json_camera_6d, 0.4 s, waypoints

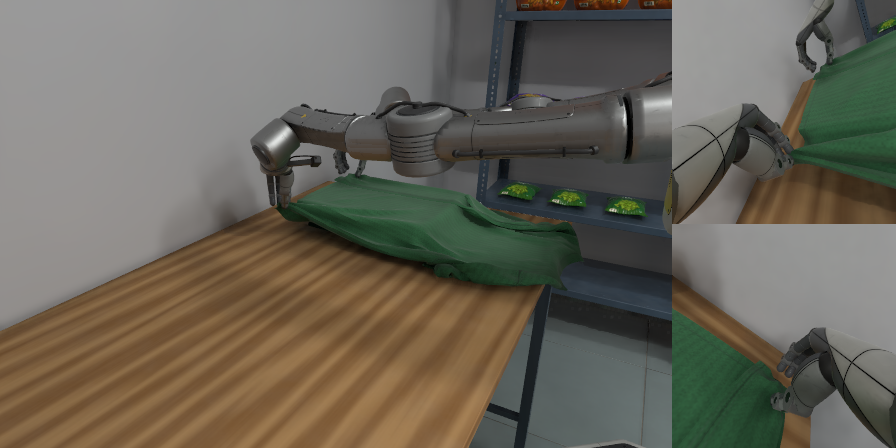R 40 -153 1472, -9 91 41, -85 -29 44, 34, tips 14 25 134, 25 75 136, 7 75 136, -11 76 132. L -125 -52 1241, -2 83 56, 11 56 -82, 0, tips 18 -46 133, 25 -62 135, 6 -62 135, -11 -57 131. Base. Camera 475, 0 -93 -36
{"right": {"position": [0.040, -0.153, 1.472], "rotation": [-0.520, 0.313, -0.795, -0.849, -0.285, 0.444], "gripper": 0.034, "thumb": [0.014, 0.025, 0.134], "index": [0.025, 0.075, 0.136], "middle": [0.007, 0.075, 0.136], "ring": [-0.011, 0.076, 0.132]}, "left": {"position": [-0.125, -0.052, 1.241], "rotation": [0.994, -0.041, 0.102, 0.108, 0.557, -0.824], "gripper": 0.000, "thumb": [0.018, -0.046, 0.133], "index": [0.025, -0.062, 0.135], "middle": [0.006, -0.062, 0.135], "ring": [-0.011, -0.057, 0.131]}, "base": [0.000, 0.000, 0.000]}

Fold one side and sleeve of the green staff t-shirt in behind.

{"right": {"position": [0.040, -0.152, 1.471], "rotation": [-0.520, 0.313, -0.795, -0.849, -0.285, 0.444], "gripper": 0.034, "thumb": [0.015, 0.024, 0.134], "index": [0.024, 0.075, 0.136], "middle": [0.007, 0.075, 0.136], "ring": [-0.011, 0.076, 0.132]}, "left": {"position": [-0.122, -0.052, 1.240], "rotation": [0.994, -0.041, 0.102, 0.108, 0.557, -0.824], "gripper": 0.000, "thumb": [0.019, -0.058, 0.127], "index": [0.023, -0.052, 0.131], "middle": [0.006, -0.056, 0.132], "ring": [-0.011, -0.057, 0.132]}, "base": [0.000, 0.000, 0.000]}
